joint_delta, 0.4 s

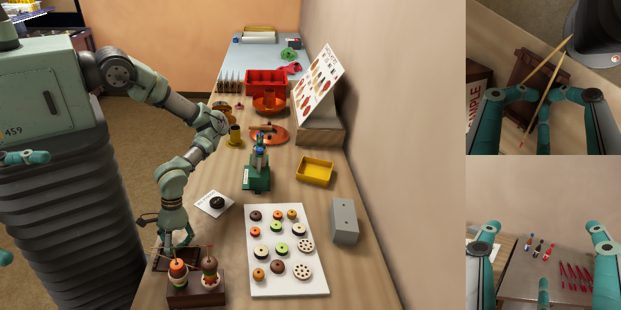R joints 47 20 -23 136 70 -83 140, 500 -6 506, 63 77 -7, 76 -63 -14, 142, tips 0 -82 147, 71 41 147, -71 41 147. L joints -3 51 -38 131 55 -88 106, 289 234 11, 25 -17 -95, -88 -44 -15, 15, tips 0 15 132, 13 -8 133, -13 -7 132. Torso joints 478. Base. Camera 886 129 764, -73 38 -57, 47 88 -2

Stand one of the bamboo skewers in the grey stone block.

L484493522506504490575499t500499500i500500500m500500500 B500500500
